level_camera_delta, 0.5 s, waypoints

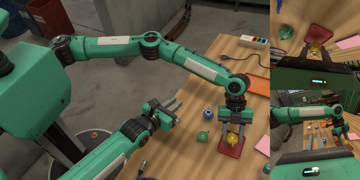R 25 609 466, 67 28 68, 71 0 -70, 16. L 215 777 395, -13 84 -52, 97 0 -24, 44. Camera 829, -15 73 66, 98 20 0

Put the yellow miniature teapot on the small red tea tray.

R500500500500500500500 L501509501500500500490
